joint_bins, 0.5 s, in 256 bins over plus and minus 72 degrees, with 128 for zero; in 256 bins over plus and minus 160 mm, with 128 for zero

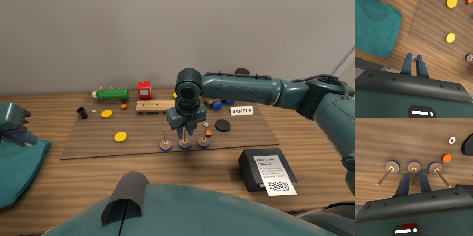R joints 68 36 -80 109 71 -92 64, 414 -120 79, 2 0 -100, 11 -99 0, 26. L joints 78 71 -73 125 81 -90 53, 406 289 195, 21 0 -98, 0 -100 0, 13. Torso joints 404. Base. Head -14 49. Camera 105 -18 529, 64 -15 -75, -23 -97 0

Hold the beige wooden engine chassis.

137 124 133 119 136 121 103 60 128 128 128 128 128 128 128 0 128 128 128 128 128 128
